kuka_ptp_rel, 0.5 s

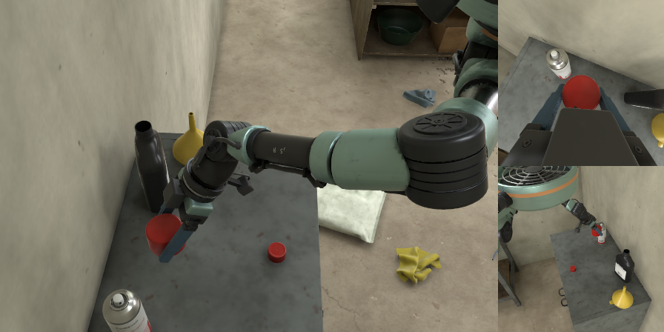R joints -20 107 114 108 114 49 105, 518 -246 196, 46 -24 -86, -46 -89 0, 62. Torso joints 746. Camera 703 183 910, -43 -48 -76, -74 67 0

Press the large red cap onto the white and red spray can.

PTP_REL {A1 4.36, A2 -4.90, A3 1.23, A4 -23.51, A5 -11.65, A6 -3.39, A7 17.87}
GRIP(58.0)
